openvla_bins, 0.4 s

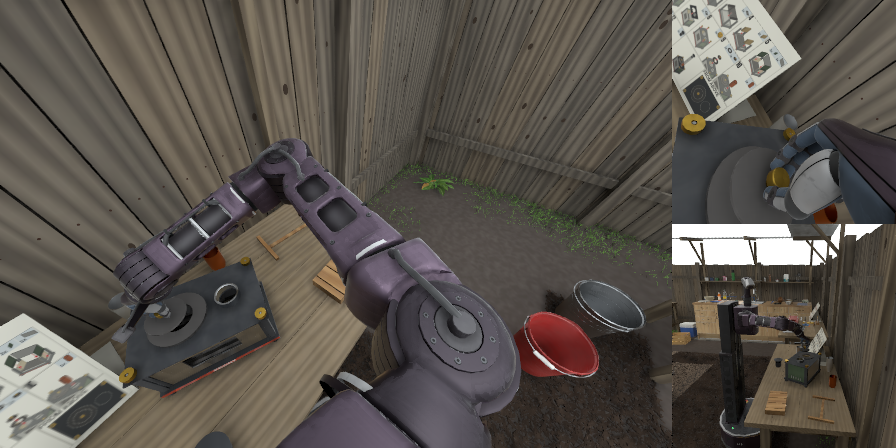R -373 186 475, 2 68 73, -97 -16 18, 14, tips 13 25 104, 20 52 105, 5 52 105, -9 35 47, -18 35 43. Base. Head -52 46. Camera 1433, 0 -69 -72

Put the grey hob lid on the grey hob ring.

125 136 145 125 130 134 2 128 128 128 128 128 128 128 128 128 128 128 128 128 128 128 128 128 128 128 128
